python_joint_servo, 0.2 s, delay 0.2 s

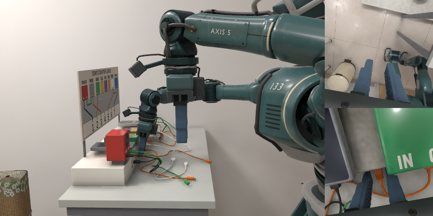R joints 86 49 -87 92 79 -82 44, 544 -258 46, 20 0 -98, -1 -100 0, 23. L joints -24 116 47 111 120 -99 39, 364 330 242, 0 0 -100, 0 -100 0, 22. Torso joints 367. Base. Camera 336 993 392, 10 -99 -14, -100 -9 -3
right.servo_j([1.505, 0.848, -1.515, 1.605, 1.385, -1.433, 0.771])
right.gripper.move(0.023)
left.servo_j([-0.415, 2.027, 0.812, 1.934, 2.090, -1.724, 0.678])
left.gripper.move(0.022)
torso.move(0.367)
base.move(0.000, 0.000, 0.000)

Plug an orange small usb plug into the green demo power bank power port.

right.servo_j([1.573, 0.914, -1.457, 1.705, 1.474, -1.531, 0.612])
left.servo_j([-0.415, 2.028, 0.813, 1.935, 2.090, -1.724, 0.679])
